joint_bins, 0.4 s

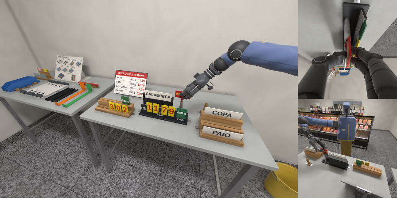R joints 111 55 -102 103 -55 30 -14, 808 -206 1039, 12 61 -78, -96 26 5, 0, tips 0 -10 176, 15 11 178, -15 11 178. Torso joints 575. Base. Head 2 32. Camera 146 -4 1413, 85 3 -53, 4 -100 -1

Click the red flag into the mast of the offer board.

126 129 128 128 129 126 127 0 128 128 128 128 128 128 128 128 128 128 128 128 128 128 128
